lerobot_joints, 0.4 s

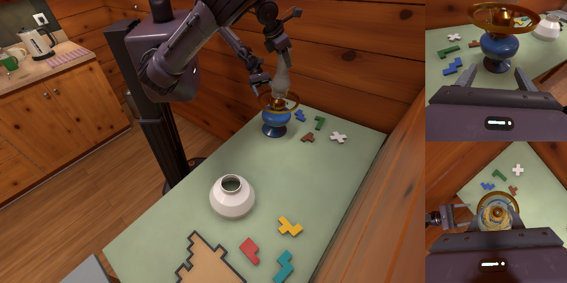R joints 132 15 -105 106 -68 12 -13, 491 26 1121, 43 12 -90, 28 -96 1, 47. L joints 72 78 -112 110 -2 30 -127, 443 166 886, 30 -87 -39, -94 -33 0, 80. Torso joints 719. Base. Camera 325 -776 1501, -15 69 -71, 99 10 -11
{"right_j1.pos": 132.3, "right_j2.pos": 15.3, "right_j3.pos": -105.4, "right_j4.pos": 106.1, "right_j5.pos": -68.0, "right_j6.pos": 12.3, "right_j7.pos": -13.1, "right_grip.pos": 43, "left_j1.pos": 71.5, "left_j2.pos": 78.0, "left_j3.pos": -112.3, "left_j4.pos": 110.2, "left_j5.pos": -1.9, "left_j6.pos": 29.7, "left_j7.pos": -126.9, "left_grip.pos": 73, "t1.pos": 719.1, "forward.pos": 0.0, "left.pos": 0.0, "turn_left.pos": 0.0}

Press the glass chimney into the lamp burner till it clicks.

{"right_j1.pos": 130.6, "right_j2.pos": 15.8, "right_j3.pos": -106.1, "right_j4.pos": 107.6, "right_j5.pos": -66.9, "right_j6.pos": 9.8, "right_j7.pos": -12.1, "right_grip.pos": 33, "left_j1.pos": 71.5, "left_j2.pos": 78.0, "left_j3.pos": -112.3, "left_j4.pos": 110.2, "left_j5.pos": -1.8, "left_j6.pos": 29.7, "left_j7.pos": -126.9, "left_grip.pos": 73, "t1.pos": 719.2, "forward.pos": 0.1, "left.pos": 0.0, "turn_left.pos": 0.0}
